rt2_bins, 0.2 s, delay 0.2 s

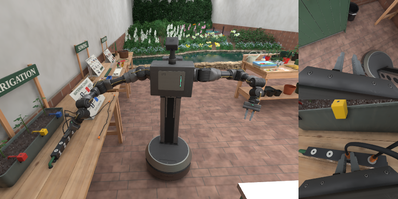R 547 -761 65, 37 -64 -67, -86 -51 1, 13. L 258 598 115, 51 -26 -82, -46 -89 0, 24. Base. Camera 1316 23 831, -86 -15 -48, -16 99 -3

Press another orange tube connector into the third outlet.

0 128 127 135 128 128 128 254 128 128 128 128 128 128 199 128 128 128
